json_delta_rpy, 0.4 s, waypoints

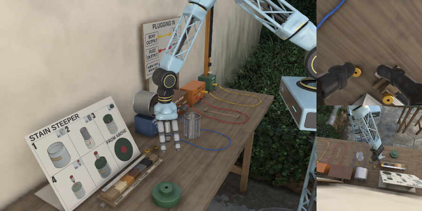R 663 64 83, 0 0 -100, -36 93 0, 36, tips 0 -36 175, 30 123 159, 0 23 176, -30 122 159. Camera 452 1069 690, 21 -89 -40, -97 -22 -3

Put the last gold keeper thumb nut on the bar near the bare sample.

{"arm": {"position": {"x": 19.8, "y": -5.3, "z": -10.5}, "rotation": {"roll": -0.2, "pitch": -0.4, "yaw": 23.9}, "grip": 0.31, "thumb": {"thumb_x": 0.0, "thumb_y": 0.1, "thumb_z": 0.5}, "index": {"index_x": 0.0, "index_y": 1.2, "index_z": -2.0}, "middle": {"middle_x": 0.0, "middle_y": 11.0, "middle_z": 2.0}, "ring": {"ring_x": 0.0, "ring_y": 2.3, "ring_z": -1.7}}}
